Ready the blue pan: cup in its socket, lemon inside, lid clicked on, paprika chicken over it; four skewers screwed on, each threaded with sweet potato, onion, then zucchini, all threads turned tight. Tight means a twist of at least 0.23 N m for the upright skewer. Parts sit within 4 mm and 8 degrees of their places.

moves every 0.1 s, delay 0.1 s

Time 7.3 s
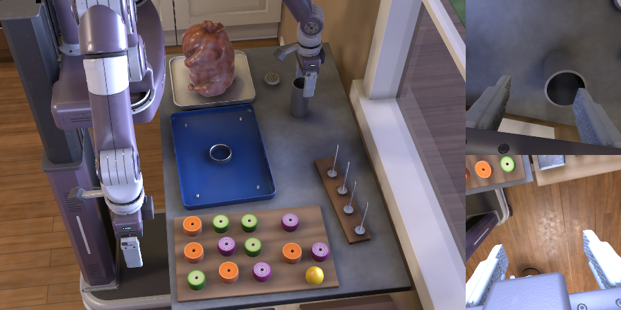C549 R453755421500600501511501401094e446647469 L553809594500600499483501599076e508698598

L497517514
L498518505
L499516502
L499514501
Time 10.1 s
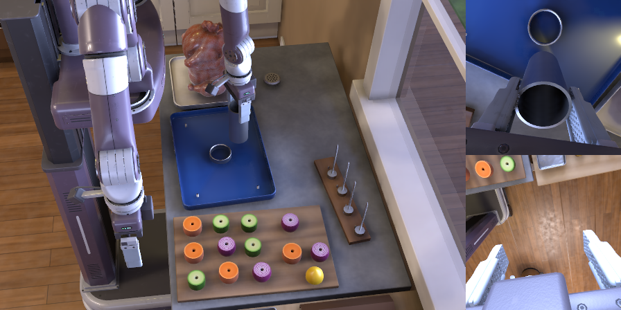C549 R453755421500600501511501401094e446647469 L500808557500600500453500588056e488682565

L472503480499496501500
L481503487500498500500
L491501493
hold
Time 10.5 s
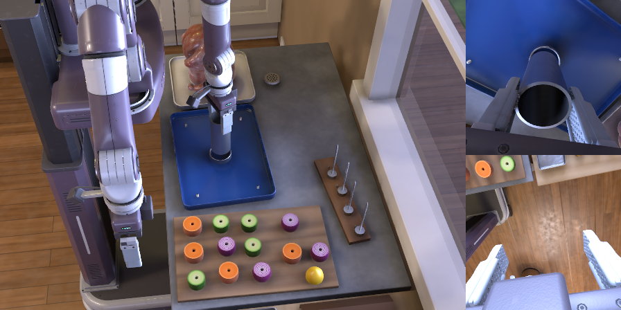C549 R453755421500600501511501401094e446647469 L492809551500600500450500586056e483683558

hold
hold
L499500501
L499503502
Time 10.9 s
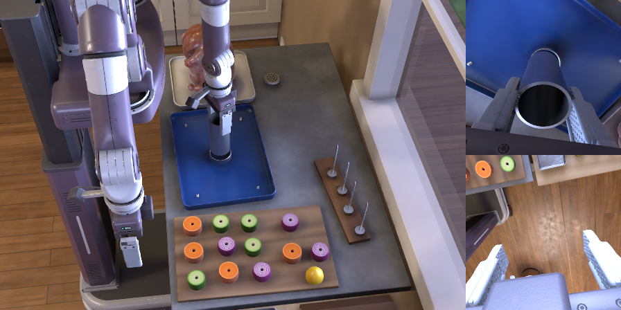C549 R453755421500600501511501401094e446647469 L492809551500600500450500586056e483683558

L500504503
L500504503
L500504502
L500505502
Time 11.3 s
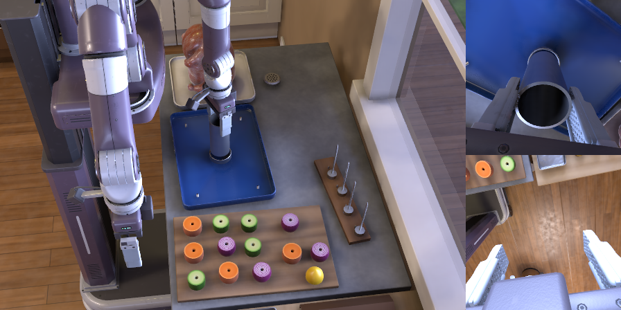C549 R453755421500600501511501401094e446647469 L492812551500600500450500586056e484685558

L500505502
L499505501
L499505501
L500504501
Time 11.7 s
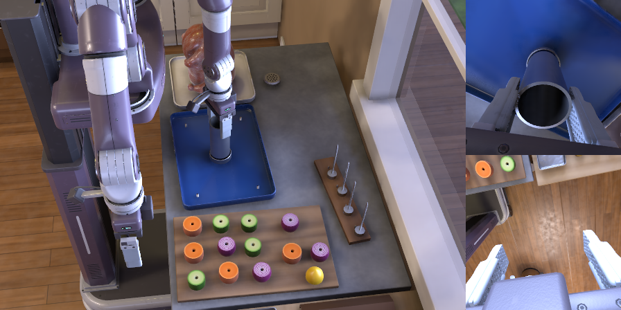C549 R453755421500600501511501401094e446647469 L492814552500600500450500586056e485688558

L500504501
L499505501
Re500502499 L499505501e504505496
L499505501e504505496
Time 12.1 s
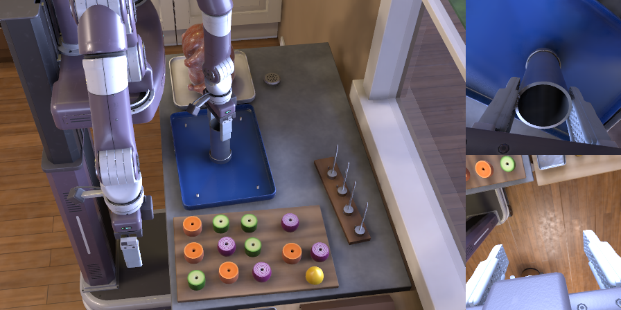C549 R453755421500600501511501401094e446648469 L492817552500600500450500586056e486690557

L500504501e502506497
L500504501e501506498
L500505501e501505498
L499504501e501505499
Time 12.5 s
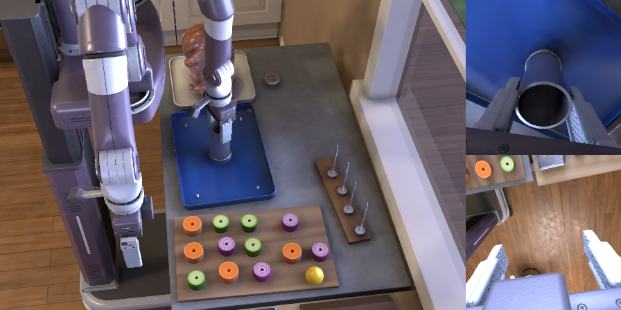C549 R453755421500600501511501401094e446647469 L492819552500600500450500586056e487692556

L499499501
hold
hold
hold
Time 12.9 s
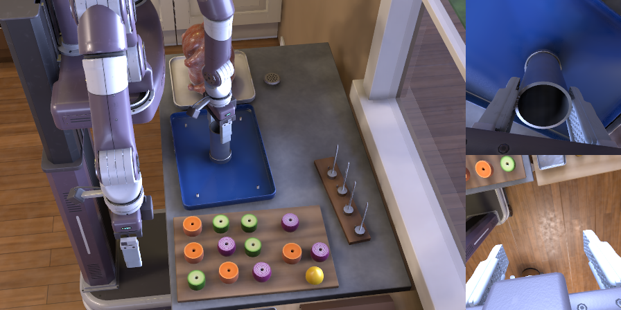C549 R453755421500600501511501401094e446648469 L492819552500600500450500586056e487692556

hold
hold
R499499501500500500462 L500499501500500500520
hold
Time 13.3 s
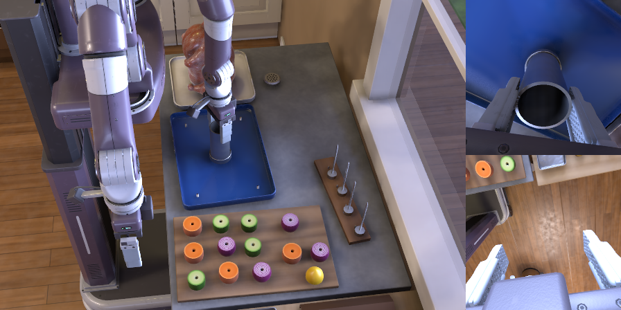C549 R453755421500600501511501401077e446648469 L492819552500600500450500586056e487692556

hold
hold
hold
hold
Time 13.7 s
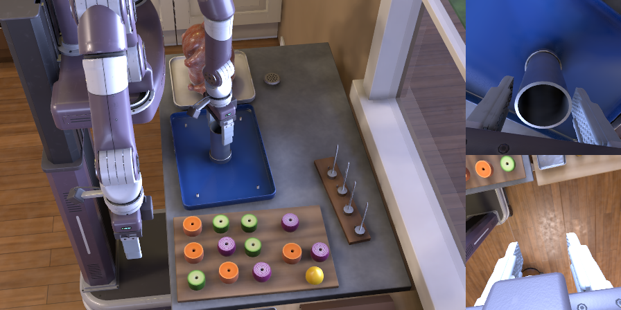C549 R453755421500600501511501401056e446648469 L492819552500600500450500586076e487692556

R503501502 L499496500
R513509505499498500500 L499483501
R525518509499496500500e506503496 L502472503e490475511
R536526512499494500500 L508471508
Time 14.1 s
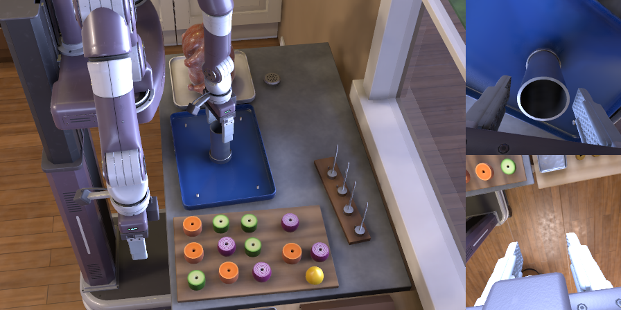C549 R458759423500600500514500401056e449649468 L492812552500600500450500586076e485686558

R544531514500492500500 L516479517
R549534515500491499500 L527495530
R550534516500490499500 L536509540500499500500
R549534517500489499500 L538517546
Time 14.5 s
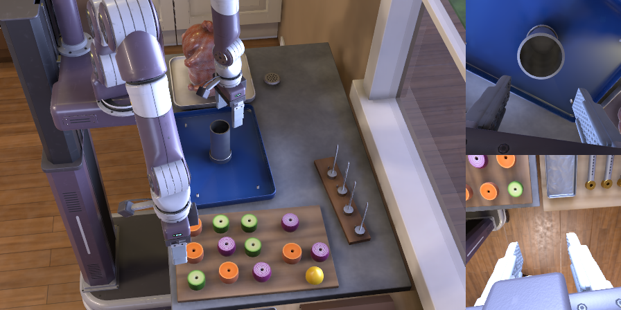C549 R478774428499600500526501403056e462657463 L502809563500600500449500586076e491683570

R548533516500489499500 L536519548
R548533515500489499500 L533520549
R548533515500488499500 L531520550
R548533515500488498500 L529519552
